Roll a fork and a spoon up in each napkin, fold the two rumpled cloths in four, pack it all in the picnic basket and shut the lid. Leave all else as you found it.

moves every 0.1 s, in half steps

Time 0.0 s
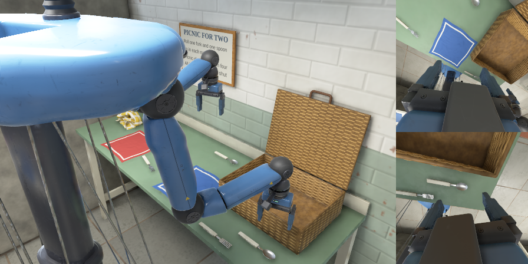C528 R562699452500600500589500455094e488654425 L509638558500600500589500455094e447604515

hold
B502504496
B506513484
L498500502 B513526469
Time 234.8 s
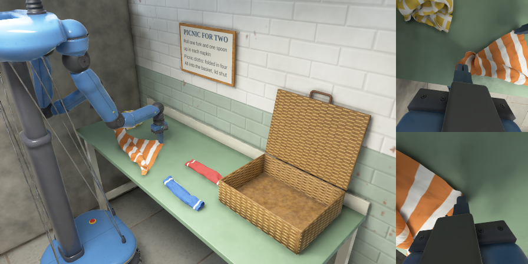C528 R435736664500600501574500567000e389664600 L364696678523595521567500426002e278669647

R500500498500500500510
R498498498500500500507
R498490498498500500519
R497486495
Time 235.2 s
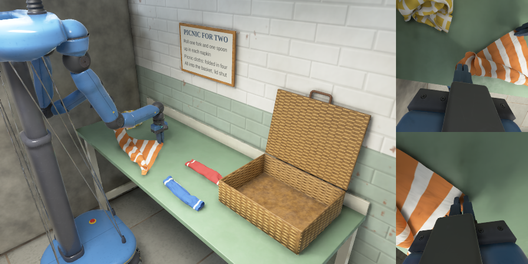C528 R434735664500600500574501567010e388664600 L364696678523595521567500426002e278669647

R497484495500500498524
R495488495
R494490497500500500530
R496494497
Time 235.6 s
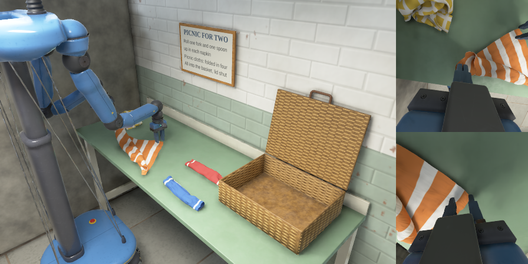C528 R433732663500600500574500567039e387665598 L364696678523595521567500426002e278669647

R498496498
hold
hold
R500500500500496500500
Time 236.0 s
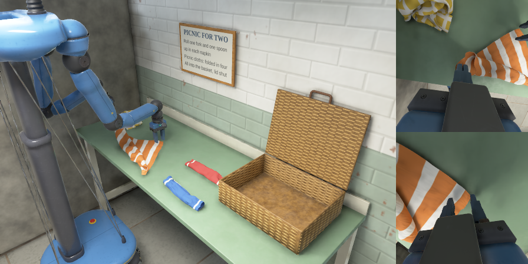C528 R433731663500600500574500567040e387665598 L364696678523595521567500426002e278669647

R500500500500492500500
R500500500500486500500
R500500500500478500500
R502500500500472500500
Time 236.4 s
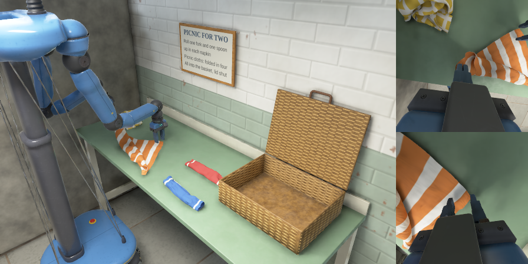C528 R433731663500600500564500577040e387665598 L364696678523595521567500426002e278669647

R502500500500470500497
R502500500500470500500
R502500498500468500500
R502500498500468500500
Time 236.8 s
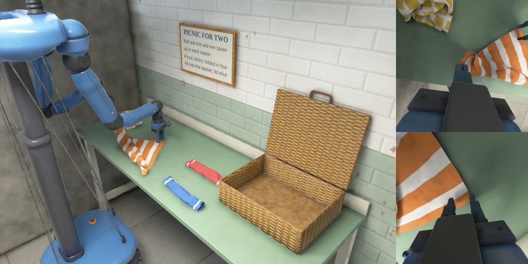C528 R434732663500600500543500590037e387665598 L364696678523595521567500426002e278669647

R502500500500470500500
R502500500500470500500
R502500500500468500500
R502500500500468500497
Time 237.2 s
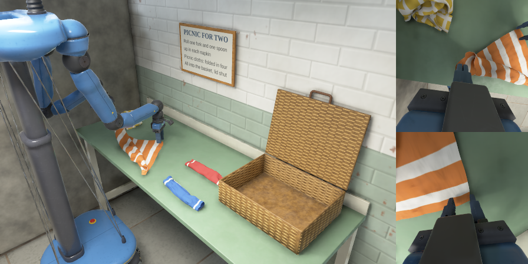C528 R434732663500600500523500597037e387665598 L364696678523595521567500426002e278669647

R502502500502470500500
R502504498502476500500
R500508498500482500500
R500510498500488500500
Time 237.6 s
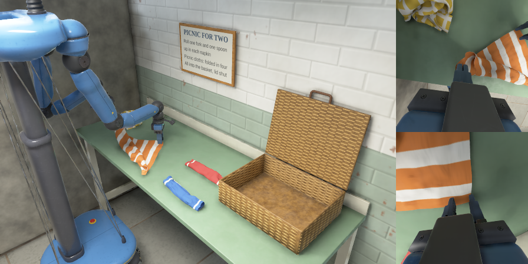C528 R434733662500600500503500600034e387665598 L364696678523595521567500426002e278669647

R500512500500492500500
R500510498
R500506500
R500502500
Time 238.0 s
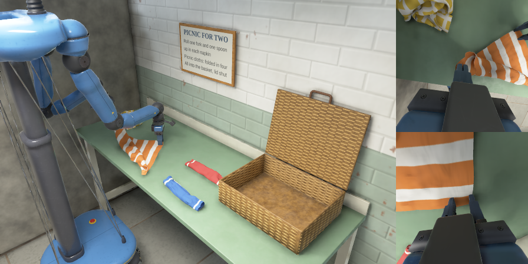C528 R434735662500600500501500600034e388665598 L364696678523595521567500426002e278669647

hold
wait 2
R500502500
hold
R500502500
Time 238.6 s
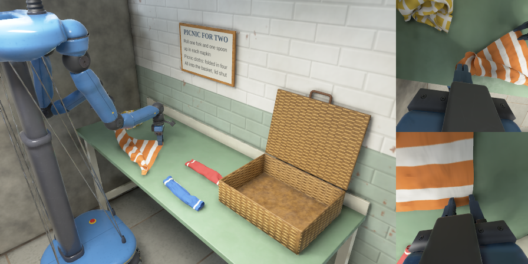C528 R435735662500600500501500600034e388665598 L364696678523595521567500426002e278669647

R500504500
hold
hold
R500504500500500500495
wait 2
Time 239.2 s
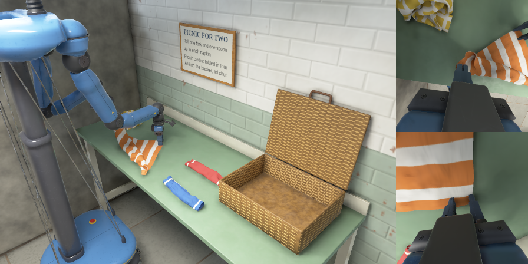C528 R435736662500600500501500600034e388665599 L364696678523595521567500426002e278669647

hold
R500506500
hold
R500504500500500500496
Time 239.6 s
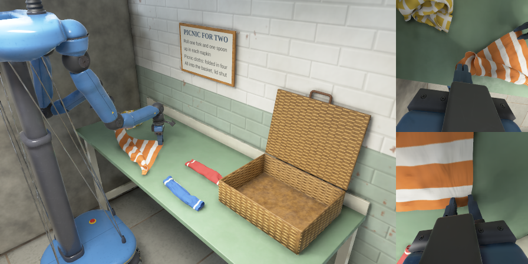C528 R435736662500600500501500600029e388665599 L364696678523595521567500426002e278669647

hold
hold
hold
R500504498500500500495
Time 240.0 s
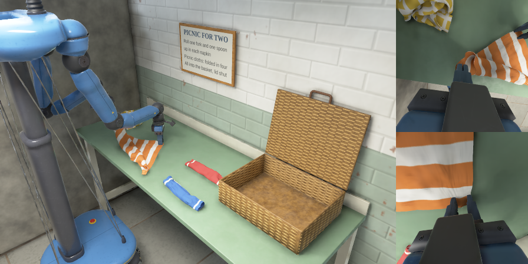C528 R435736662500600500501500600025e388665599 L364696678523595521567500426002e278669647

hold
hold
hold
R500506500500500500496
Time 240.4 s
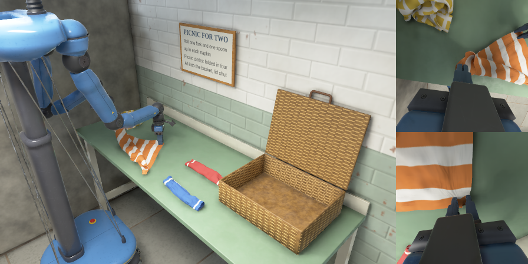C528 R435736662500600500501500600020e388665599 L364696678523595521567500426002e278669647

hold
R498504498
hold
R500506500500500502496
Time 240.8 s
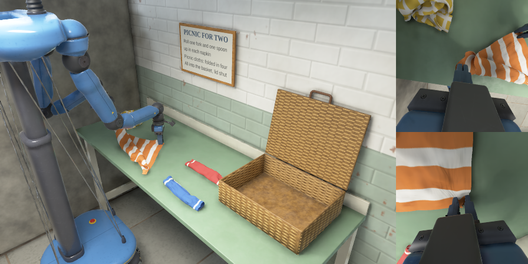C528 R435736662500600500501500600017e388665598 L364696678523595521567500426002e278669647

hold
hold
R500504498
R500504498500500500496
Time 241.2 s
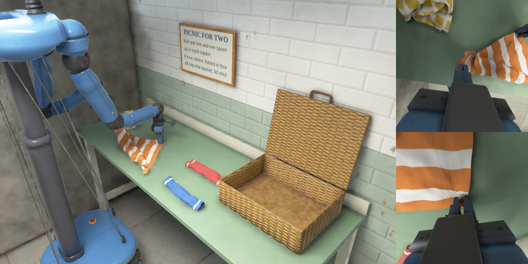C528 R435736662500600500501500600013e388665599 L364696678523595521567500426002e278669647

hold
R498506500
hold
R498504498500500500497
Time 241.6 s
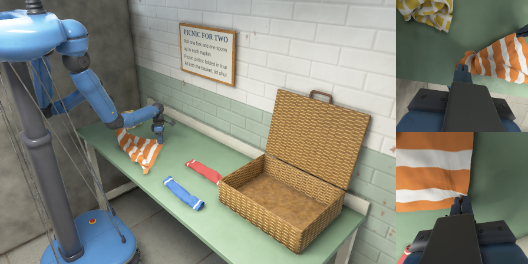C528 R435736662500600500501500600003e388665599 L364696678523595521567500426002e278669647

hold
R500506500500500500505
hold
R500504498500500500497
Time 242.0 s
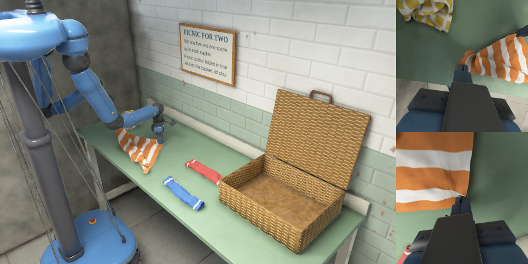C528 R435736662500600500501500600005e388665599 L364696678523595521567500426002e278669647

R500506498500500502497
hold
hold
hold
hold
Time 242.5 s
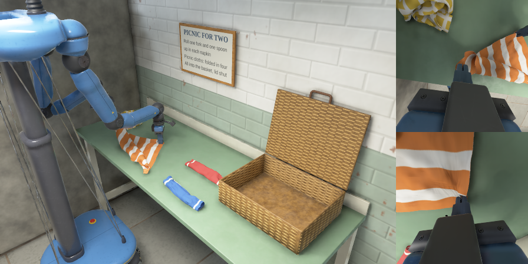C528 R435736662500600500501500600002e388665599 L364696678523595521567500426002e278669647

hold
R498504498500500500505
hold
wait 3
R500500498 L502498500
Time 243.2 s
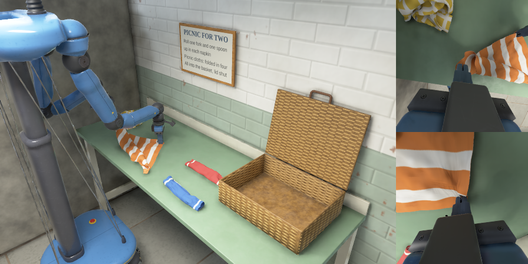C528 R435736662500600501501499600002e388665598 L364696678523595521567500426002e278669647

R500494498500502500500 L506494501
R502482498500506498500 L510490503502500498500
R504470499503508496500 L513486506
R506460499503508496500 L517482509502500498500
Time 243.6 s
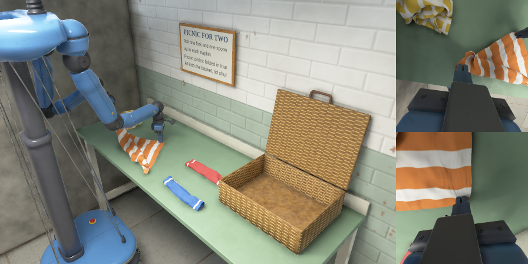C528 R435732662501600502505498600002e387665597 L366694679524595522567500426002e281669648

R508454497505510497500 L521480511505500497500
R515450496507512495500 L528478516505500497500
R523444493509514491500 L536474519505502495500
R529440492514518490500 L545468525507502493500
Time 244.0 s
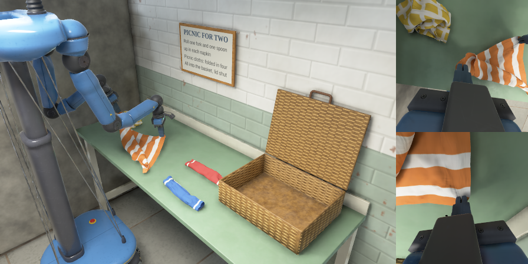C528 R439720661506600507513493599002e386666594 L372689683527593524567500426002e288670650

R536436489516518490500 L550466530507500493500
R538432487516518490500 L554466530507500491500
R540432488518520490500 L556466530507500491500
R540434488518520488500 L556464532507500491500
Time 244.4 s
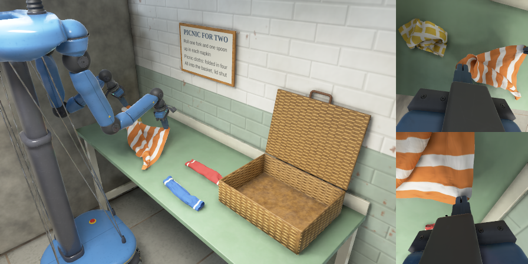C528 R447705659516597518527479594002e385667591 L384681689532590529567500426002e300671653

R540432488518520488500 L554464532509500491500
R538432487518520488500 L554464532509500491500
R540430488516520488500 L554464530507500491500
R540430488516520488500 L554464530507500491500
